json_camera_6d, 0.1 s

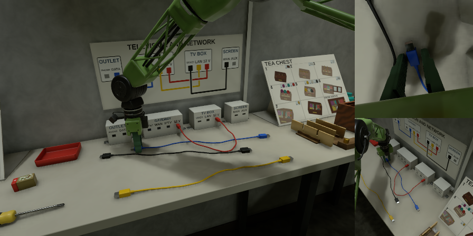R -143 121 731, 6 93 36, -9 -35 93, 27. Base. Camera 361, -6 -93 -35
{"arm": {"position": [-0.143, 0.121, 0.731], "rotation": [-0.994, 0.090, -0.063, -0.091, -0.350, 0.932], "gripper": 0.027}, "base": [0.000, 0.000, 0.000]}

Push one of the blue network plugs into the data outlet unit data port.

{"arm": {"position": [-0.143, 0.121, 0.731], "rotation": [-0.994, 0.090, -0.063, -0.091, -0.350, 0.932], "gripper": 0.000}, "base": [0.000, 0.000, 0.000]}
